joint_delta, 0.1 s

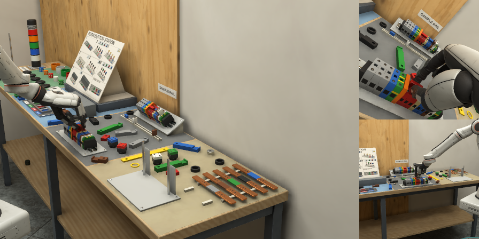R joints -31 12 119 -89 52 100, 631 158 848, 24 -13 -96, 86 -44 27, 0, tips 29 73 171, 30 101 181, 9 61 105, -14 57 94, -30 56 85. Torso joints 379. Base. Camera -608 -1182 1532, 77 53 -34, 56 -83 0

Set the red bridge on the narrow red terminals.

R501485491521506465500t500497500i501502499m500500500r500500499l500500500 B500500500
